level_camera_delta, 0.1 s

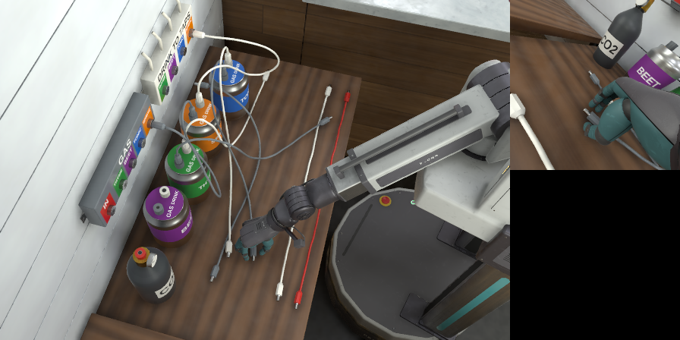R 0 1375 515, -4 99 -13, -98 -7 -19, 30, tips 15 25 122, 24 70 123, 6 70 123, -8 31 76, -18 32 69. Base. Camera 2155, 0 87 49, 100 0 0

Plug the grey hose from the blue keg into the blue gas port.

R500500501499505500501t500499501i500500500m500500500r499500501l500500501 B500500500
